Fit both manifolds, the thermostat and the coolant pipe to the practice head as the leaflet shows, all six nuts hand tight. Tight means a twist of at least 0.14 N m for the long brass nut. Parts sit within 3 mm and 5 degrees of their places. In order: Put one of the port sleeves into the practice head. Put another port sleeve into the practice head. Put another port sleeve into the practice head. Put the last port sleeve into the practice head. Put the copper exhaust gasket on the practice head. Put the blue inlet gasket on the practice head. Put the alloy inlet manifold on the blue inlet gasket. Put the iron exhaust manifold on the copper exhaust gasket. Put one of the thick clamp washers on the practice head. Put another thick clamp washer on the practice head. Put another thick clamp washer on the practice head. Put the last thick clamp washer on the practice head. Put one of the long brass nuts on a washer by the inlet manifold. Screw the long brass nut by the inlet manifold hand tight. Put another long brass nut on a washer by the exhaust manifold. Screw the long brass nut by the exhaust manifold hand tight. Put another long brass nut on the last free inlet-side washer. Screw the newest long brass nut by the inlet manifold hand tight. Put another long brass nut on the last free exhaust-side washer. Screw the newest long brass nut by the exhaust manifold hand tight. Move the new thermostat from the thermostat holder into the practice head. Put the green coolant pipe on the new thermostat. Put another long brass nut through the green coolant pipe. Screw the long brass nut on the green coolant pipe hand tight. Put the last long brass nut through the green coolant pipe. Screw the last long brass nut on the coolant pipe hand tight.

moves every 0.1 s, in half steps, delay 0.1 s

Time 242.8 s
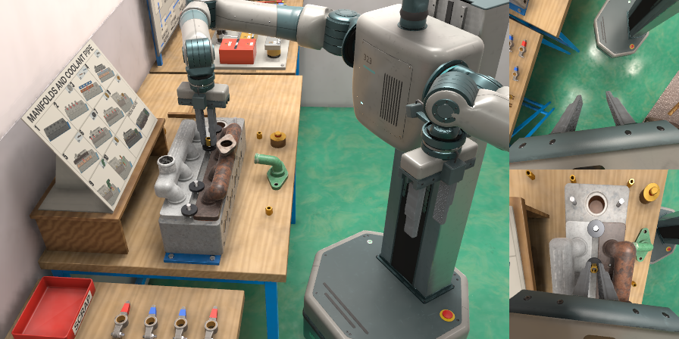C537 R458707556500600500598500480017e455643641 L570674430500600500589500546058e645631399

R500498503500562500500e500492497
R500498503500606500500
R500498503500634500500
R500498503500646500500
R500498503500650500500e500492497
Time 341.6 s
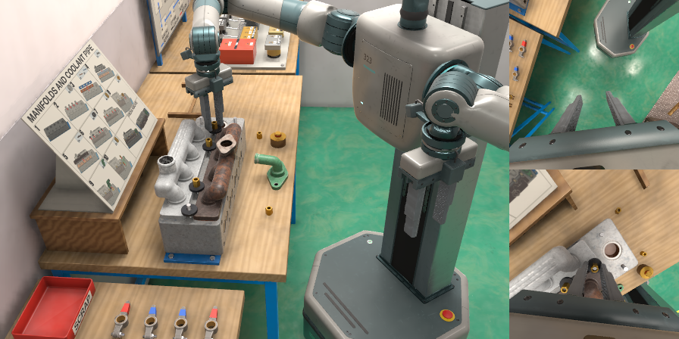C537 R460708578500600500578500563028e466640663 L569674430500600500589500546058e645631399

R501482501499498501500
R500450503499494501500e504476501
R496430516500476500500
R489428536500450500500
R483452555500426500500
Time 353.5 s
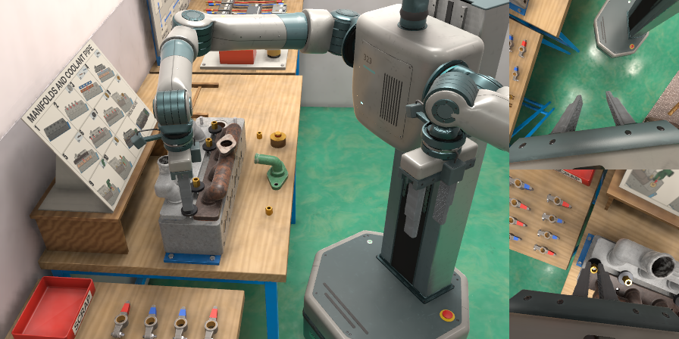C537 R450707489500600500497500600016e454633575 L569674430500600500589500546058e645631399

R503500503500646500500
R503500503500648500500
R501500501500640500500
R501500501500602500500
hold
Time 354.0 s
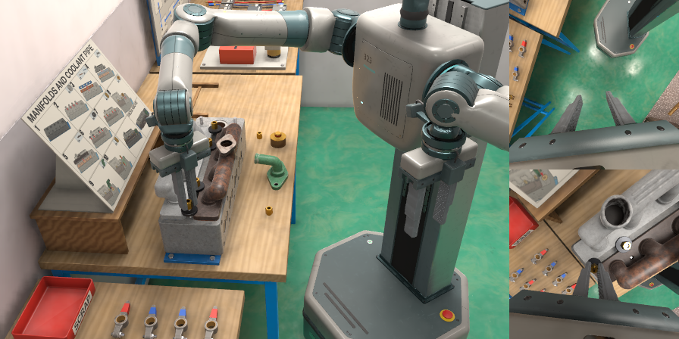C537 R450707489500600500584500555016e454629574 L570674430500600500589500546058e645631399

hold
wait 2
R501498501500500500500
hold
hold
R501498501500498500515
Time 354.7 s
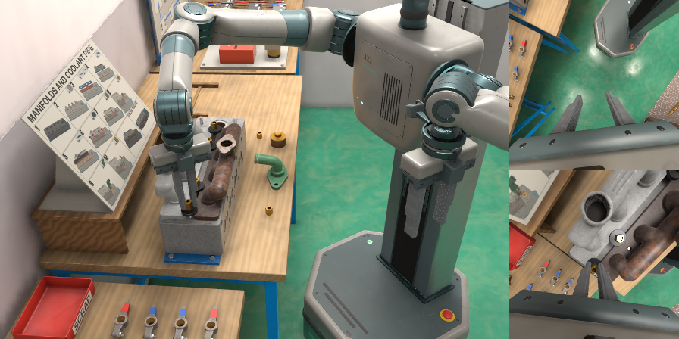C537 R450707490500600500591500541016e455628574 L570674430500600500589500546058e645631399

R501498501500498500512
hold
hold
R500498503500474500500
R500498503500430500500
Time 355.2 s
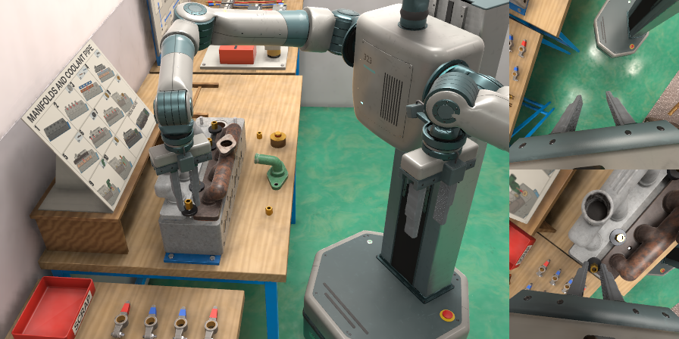C537 R450707489500600500591500541028e455628574 L570674429500600500589500546058e645631399

R500498503500388500500
R500500503500362500500
R501498501500352500500
R501498501500350500500
R500498503500350500500
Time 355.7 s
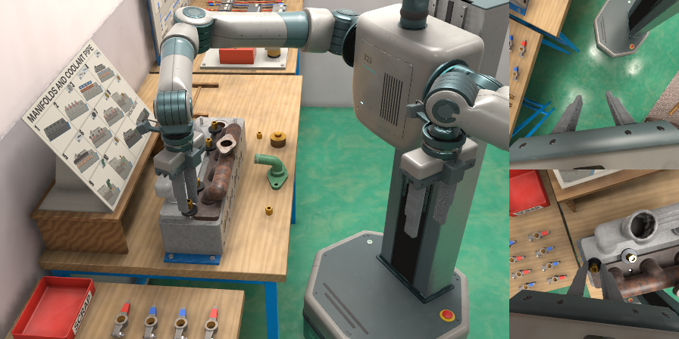C537 R450707489500600500541500591028e454631574 L570674430500600500589500546058e645631399

R500498503500350500500
R500498503500348500500
R503498503500348500500e500510494
R503500503501348499500
R501498501501350499500
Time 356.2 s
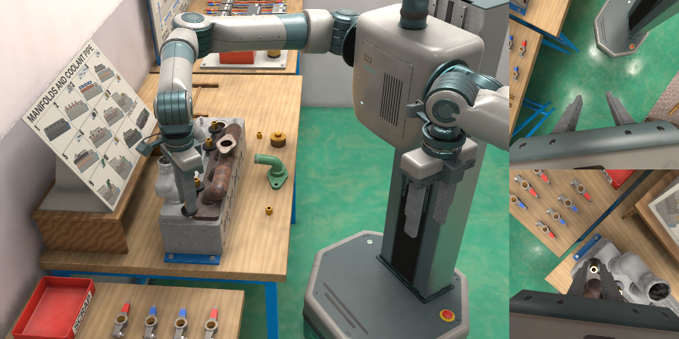C537 R450707489500600500439500579028e453635574 L570674430500600500589500546058e645631399

R501498501500350500500
R500498503499350499500
R500498503500350500500
R500498503501350499500
R501498501500348500500
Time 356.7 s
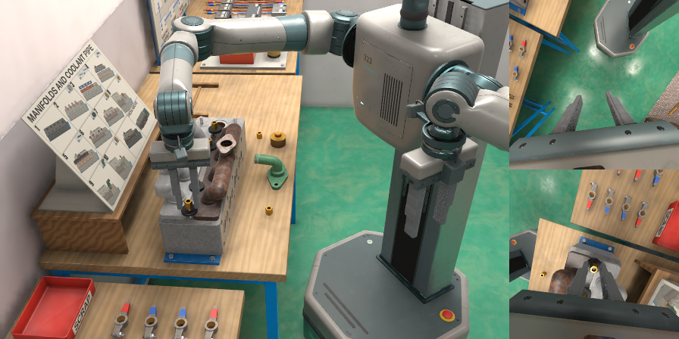C537 R450707489500600500401500485028e453637575 L570674430500600500589500546058e645631399

R500500503500348500500
R502498504500348500500
R502498504501350499500
R502498504501350499500e501504493
R501500501501350499500
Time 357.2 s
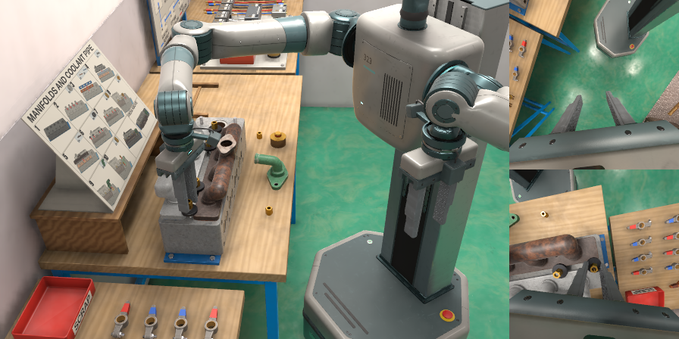C537 R450707489500600500467500406028e453640575 L570674430500600500589500546058e645631399

R501498501500348500500
R501498501500348500500
R500498503500348500500
R500498503500350500500
R500498503500376500472
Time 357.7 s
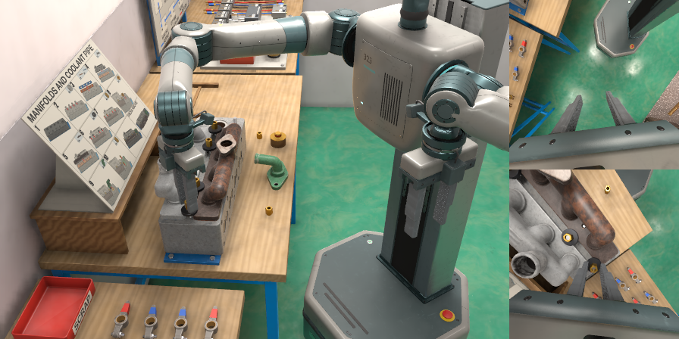C537 R450707489500600500567500426028e453641574 L570674430500600500589500546058e645631399

R500498503500420500500
hold
hold
R500498503500524500500
R500498503500572500500
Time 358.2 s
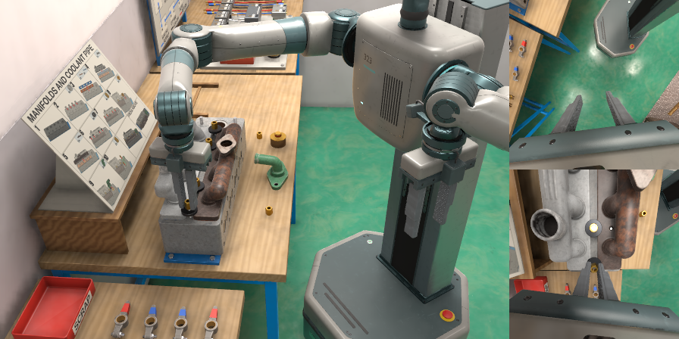C537 R450707489500600500596500473016e453642574 L570674430500600500589500546058e645631399

R500498503500614500500
R500498503500638500500e503488494
R500498503500648500500
R500498503499650501500
R500498503499652501500
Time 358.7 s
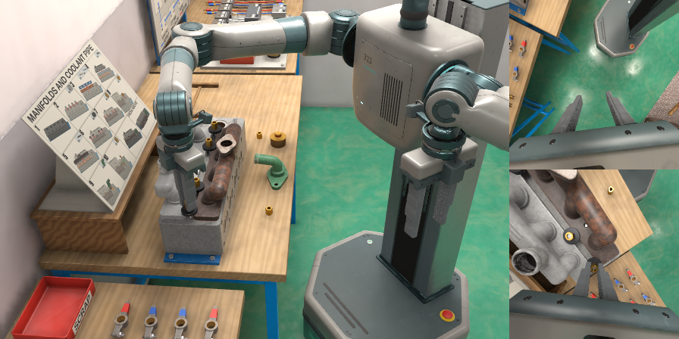C537 R450707489500600500554500416016e453641574 L570674430500600500589500546058e645631399

R500498503500652500500
R500498503500652500500
R500498503499652501500
R501498501500652503500
R501498501500652503500
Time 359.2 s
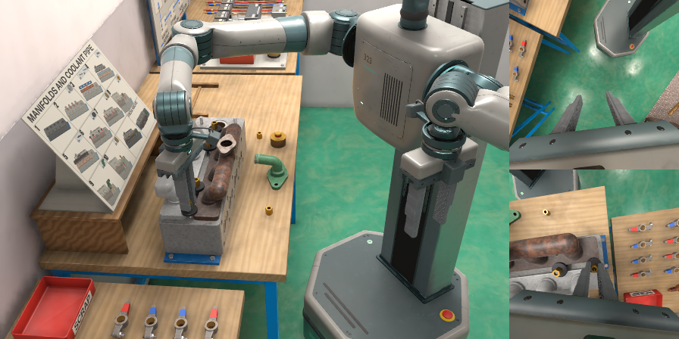C537 R450707489500600500451500413016e453639575 L570674430500600500589500546058e645631399

R501498501500652500500
R501498501499652501500e503486497
R501498501499652501500
R500498503499650501500
R500498503499650501500
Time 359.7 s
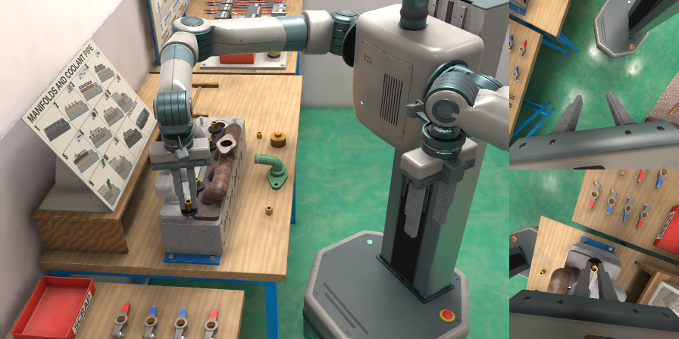C537 R450707489500600500400500502016e453637574 L570674430500600500589500546058e645631399

R500498503499652501500
R499498501500652503500
R499498501500652503500
R499498501500652503500e505482491
R499498501499652501500
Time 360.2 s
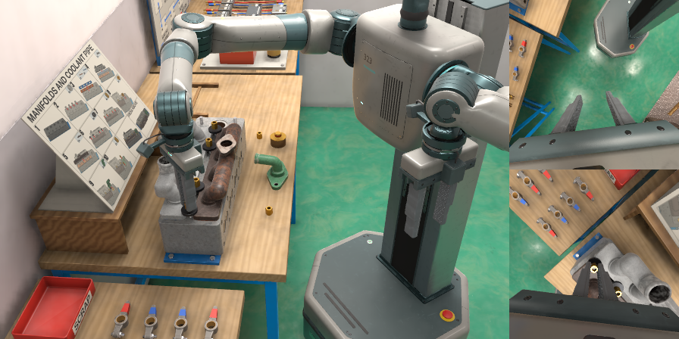C537 R450707489500600500454500589016e453635574 L570674430500600500589500546058e645631399

R499498501500652500500
R500498503501652501500
R500498503501652501500
R500498503501652501500
R500498503501626501500
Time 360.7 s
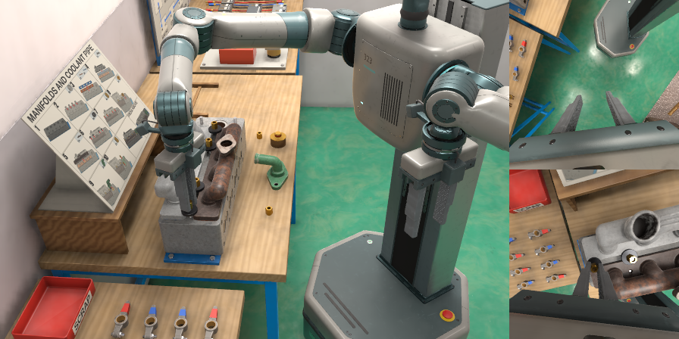C537 R450707489500600500557500582016e454631574 L570674430500600500589500546058e645631399

R500498503501580501500
hold
hold
R500498503500504500500
hold
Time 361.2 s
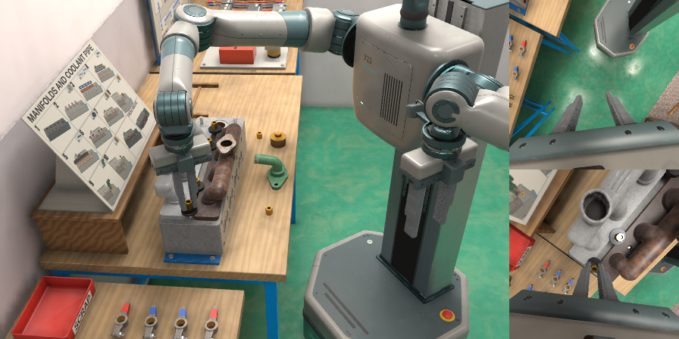C537 R450707489500600500592500539016e455630574 L570674430500600500589500546058e645631399

hold
R500498503500500500514
R500498503500500500512
hold
hold
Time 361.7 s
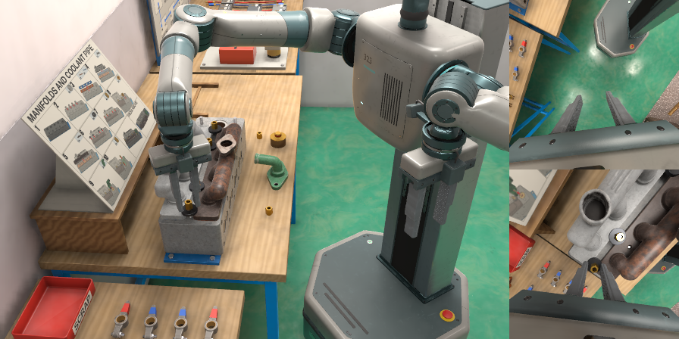C537 R450707489500600500592500538029e455630574 L570674430500600500589500546058e645631399

R502498504499492501500
R502498504499452501500
R500498503500406500500
R500498503500372500500
R501498501500356500500e498514496
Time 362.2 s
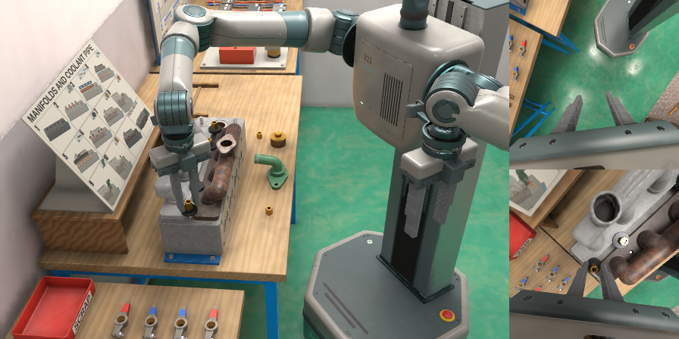C537 R450707489500600500582500558028e454630574 L570674430500600500589500546058e645631399

R500498503500350500500
R500498503500348500500
R500498503500348500500
R501498501500348500500
R501500501500348500500
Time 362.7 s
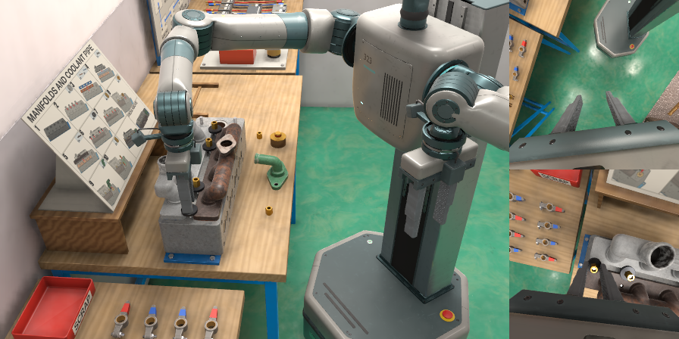C537 R450707489500600500491500600028e454633574 L570674430500600500589500546058e645631399

R503498503500348500500
R502500504501350499500
R500498503500350500500
R500498503500348500500
R500498503500348500500
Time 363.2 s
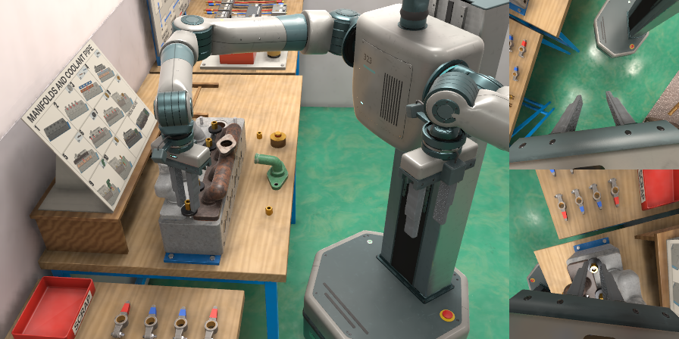C537 R450707489500600500408500539028e453637574 L570674430500600500589500546058e645631399

R501498501501348499500e501508496
R501498501501348499500
R501498501500348500500
R500498503500348500500
R500498503500348500500
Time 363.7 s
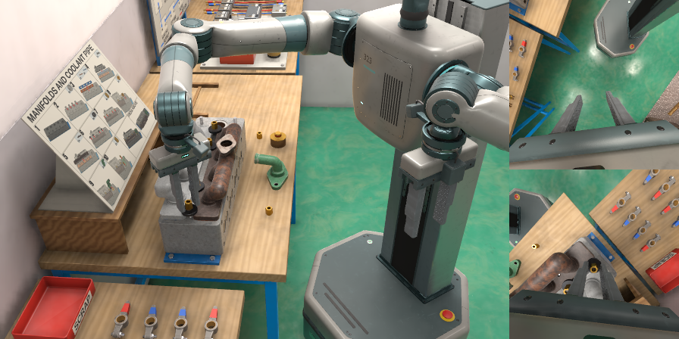C537 R450707489500600500422500437028e453639574 L570674430500600500589500546058e645631399

R502498504501350499500
R502498504501350499500
R503500503501348499500
R501498501500348500500
R501498501500348500500
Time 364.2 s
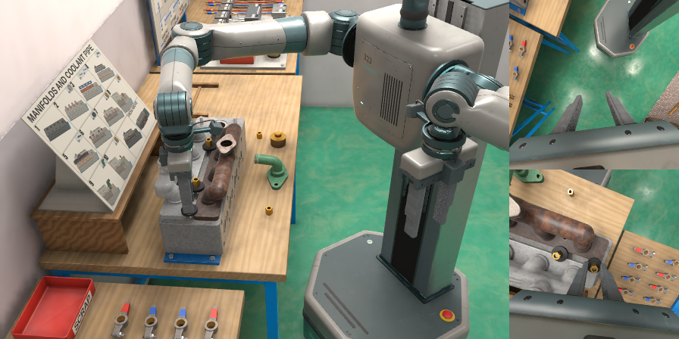C537 R450707489500600500519500402028e453641574 L570674430500600500589500546058e645631399

R500498503500348500500
R500498503500356500472e501502493
R500498503500396500500
hold
R500498503500478500500
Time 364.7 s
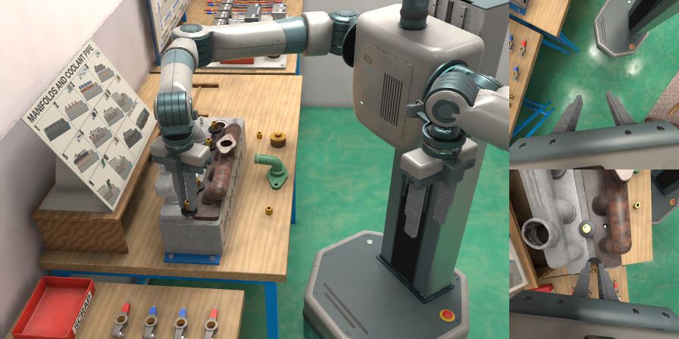C537 R450707489500600500593500464017e453642574 L570674430500600500589500546058e645631399

R500498503500502500500
R500498503500546500500
R500498503500594500500
R500498503500628500500
R500498503500644500500
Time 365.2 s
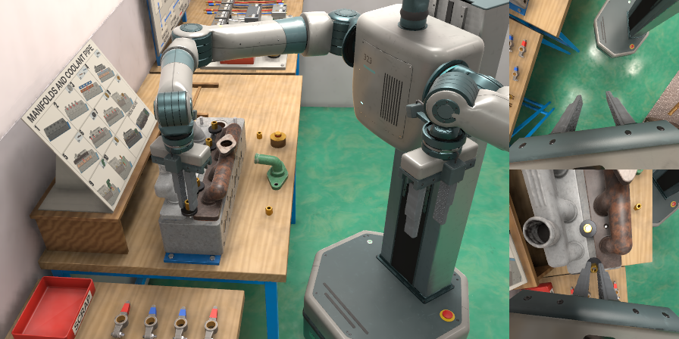C537 R450707489500600500588500453016e453642574 L570674430500600500589500546058e645631399

R500498503499650501500
R500498503499652501500
R500498503499652501500e501490499
R500498503499652501500
R500498503499652501500
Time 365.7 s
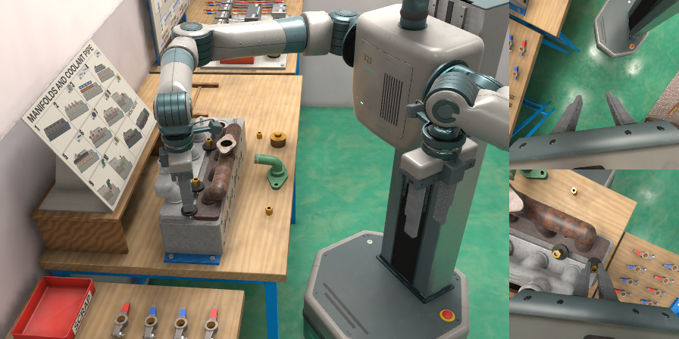C537 R450707489500600500503500400016e453641574 L570674430500600500589500546058e645631399

R500498503499652501500
R500498503499652501500
R500498503500652503500
R500498503501652501500e504486493
R500498503501652501500
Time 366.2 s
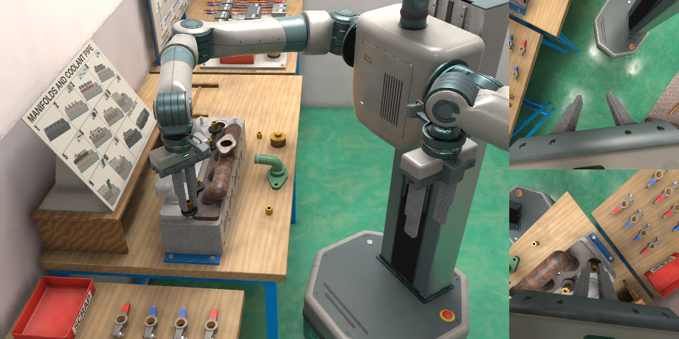C537 R450707489500600500413500451016e453639575 L570674430500600500589500546058e645631399

R500498503499652501500
R500498503499652501500
R500498503500652503500
R500498503501652501500
R500498503501652501500
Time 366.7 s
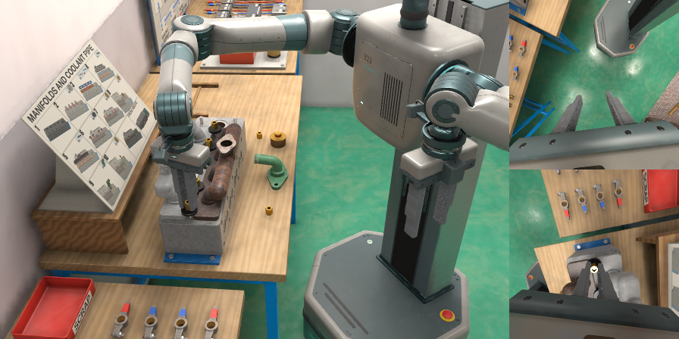C537 R450707489500600500416500554016e453636575 L570674430500600500589500546058e645631399

R500498503500652503500
R500498503500650503500e505482491
R500498503501650501500
R500498503500652500500
R500498503501652501500
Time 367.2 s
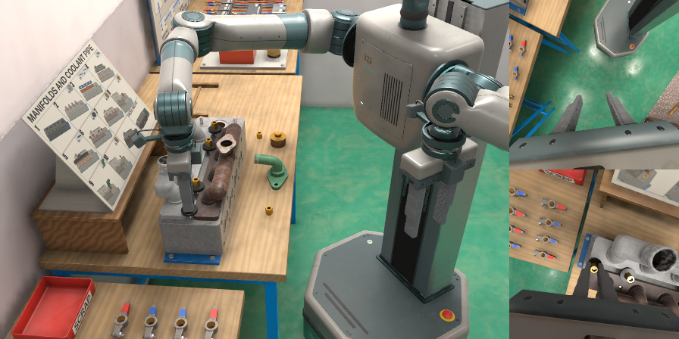C537 R450707489500600500507500600016e454634574 L570674430500600500589500546058e645631399

R500498503501652501500
R500498503501644501500
R500498503500604500500
R500498503500558500500
hold
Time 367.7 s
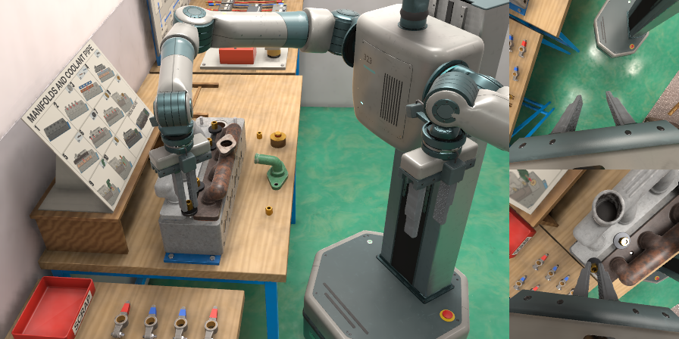C537 R450707489500600500588500547016e454631574 L570674430500600500589500546058e645631399

hold
hold
hold
R500498503501500501515
R500498503501500501512
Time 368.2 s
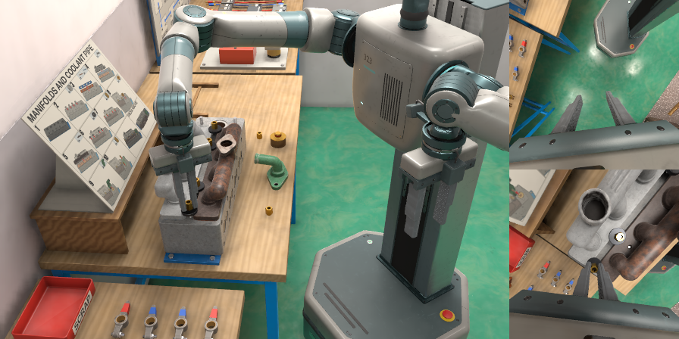C537 R450707489500600500593500538016e454630574 L570674430500600500589500546058e645631399

hold
hold
R502498504500474500500
R502498504499428499500
R500498503499386499500
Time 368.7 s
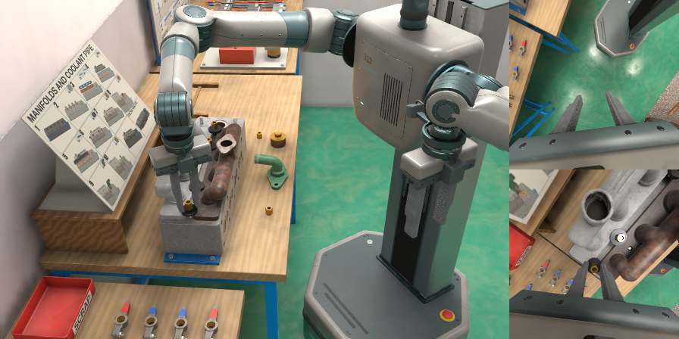C537 R450707489500600501589500545028e454630574 L570674430500600500589500546058e645631399

R500498503499362499500e497514500
R501498501500352500500
R501498501500350500500
R501498501500348500500
R500498503500348500500
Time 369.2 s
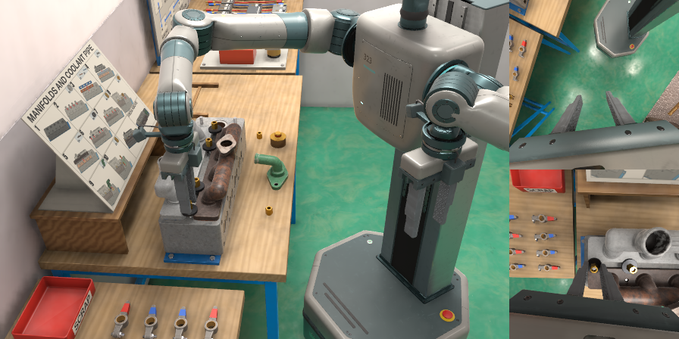C537 R450707489500600500513500599028e454633574 L570674430500600500589500546058e645631399

R500500503500348500500
R502500504500348500500
R503498503500348500500
R501498501500348500500
R501498501500350500500
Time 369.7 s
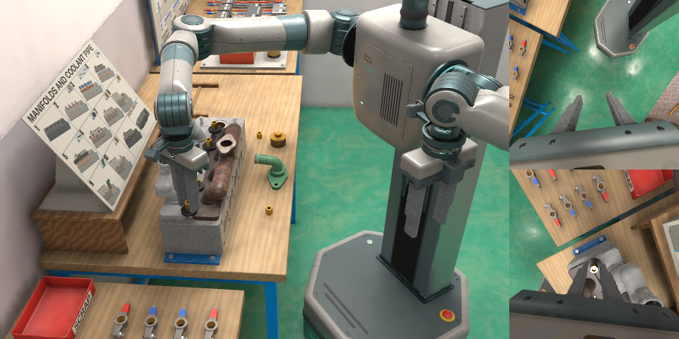C537 R450707489500600500418500558028e453636574 L570674430500600500589500546058e645631399

R500498503501350499500
R500498503501348499500e501506496
R500498503500348500500
R500498503499348499500
R500498503499348499500
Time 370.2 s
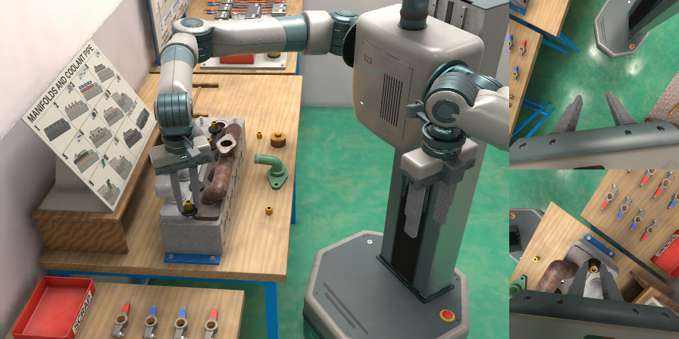C537 R450707489500600500410500455028e453638574 L570674430500600500589500546058e645631399

R500498503501348499500
R500498503500348500500
R503498503500348500500
R503498503500348500500
R502498504500348500500
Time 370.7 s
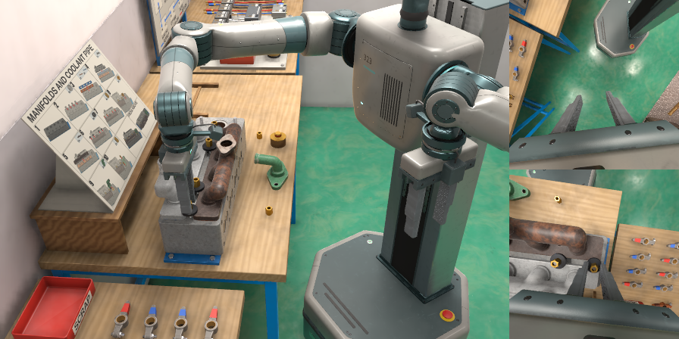C537 R450707489500600500497500400028e453641575 L570674430500600500589500546058e645631399

R500498503500348500500
R500498503500350500500
R500498503501350501500
R501498501501374501472e502498491
R501498501500420500500
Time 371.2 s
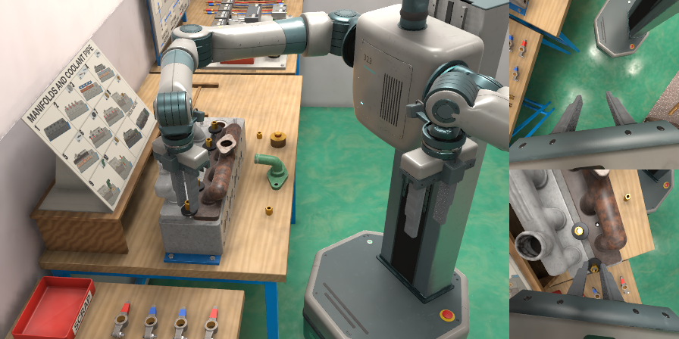C537 R450707489500600500586500450028e452643575 L570674430500600500589500546058e645631399

R500498503500462500500
hold
R500498503500522500500
R500498503500572500500
R500498503500614500500
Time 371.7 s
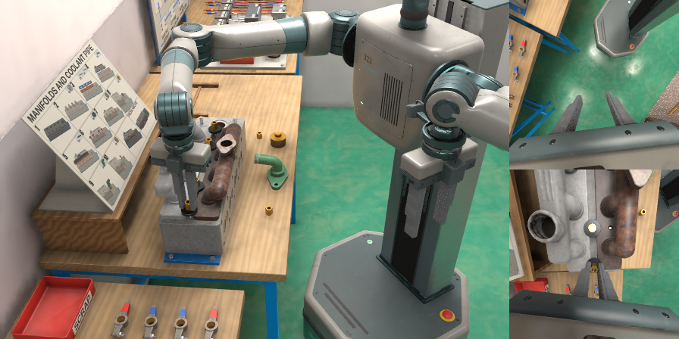C537 R450707489500600500594500466017e453642575 L570674430500600500589500546058e645631399

R500498503500638500500
R500498503500648500500
R500498503500650500500
R500498503499652501500
R500498503499652501500
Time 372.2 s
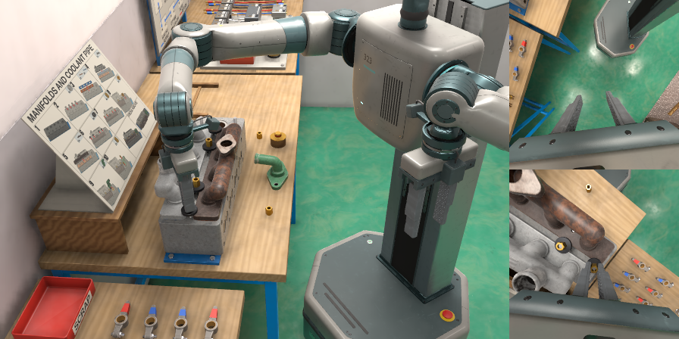C537 R450707489500600500524500403017e453641574 L570674430500600500589500546058e645631399

R500498503499652501500e501490499
R500498503499652501500
R500498503500652500500
R500498503500652500500
R500498503501652501500
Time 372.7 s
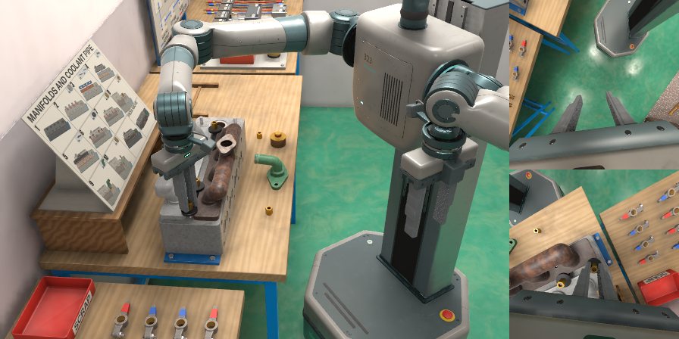C537 R450708489500600500426500433017e453640575 L570674430500600500589500546058e645631399

R500498503501652501500
R500498503501652501500e504486496
R500498503499652501500
R500498503499652501500
R500498503500652503500
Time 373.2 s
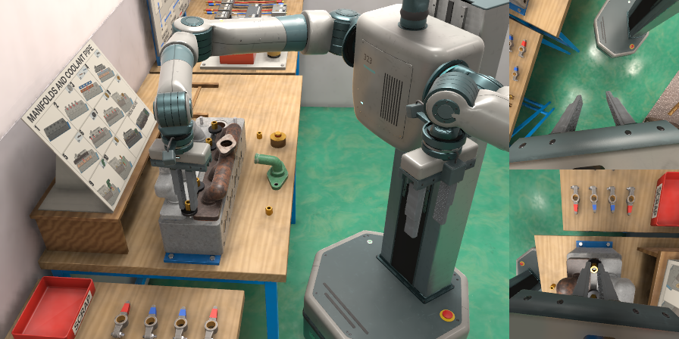C537 R450708489500600500406500534017e453637575 L570674430500600500589500546058e645631399

R500498503500652503500
R500498503500652503500
R500498503501652501500
R500498503500652500500e504484493
R500498503500652500500
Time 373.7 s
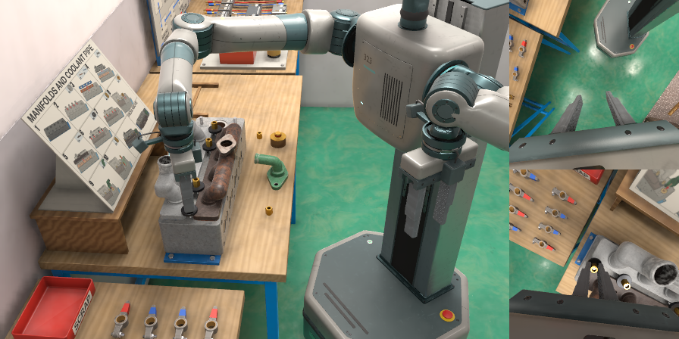C537 R450708489500600500486500599017e453635575 L570674430500600500589500546058e645631399

R500498503501650501500
R500498503501650501500
R500498503501652501500
R500498503501626501500
R500498503501580501500
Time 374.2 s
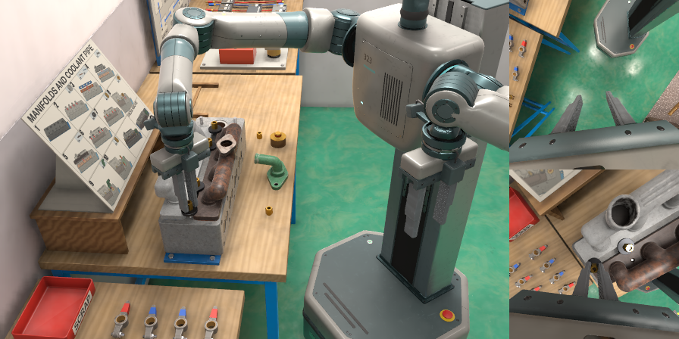C537 R450708489500600500580500560017e454632574 L570674430500600500589500546058e645631399

R500498503500538500500
hold
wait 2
R500498503500500500515
R500498503500500500511
hold
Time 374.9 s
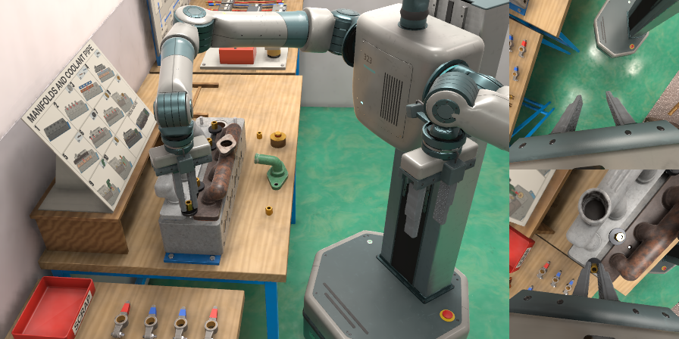C537 R450708489500600500593500538017e454630574 L570674430500600500589500546058e645631399

hold
hold
hold
R503498503500492500500
R501498501500454500500
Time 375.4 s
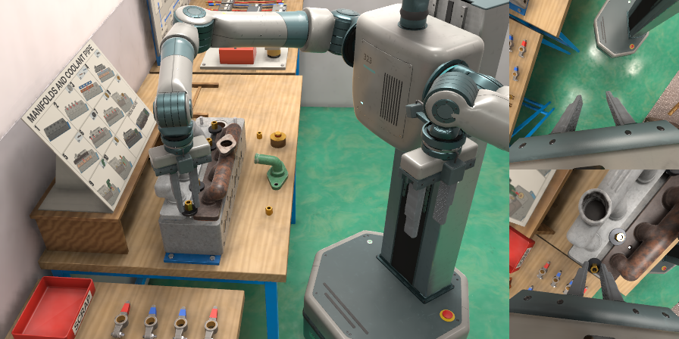C537 R450708489500600500593500538028e454630574 L570674430500600500589500546058e645631399

R501498501500408500500
R500498503500374500500
R500500503500360500500
R502500504500354500500
R502498504500352500500e499512499
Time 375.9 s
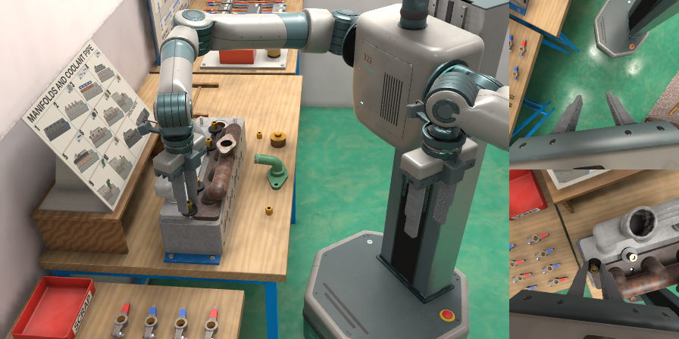C537 R450708489500600500545500589028e454633574 L570674430500600500589500546058e645631399

R500498503500352500500
R501498501500352500500
R501498501499352499500
R501498501500352497500
R500498503501352499500
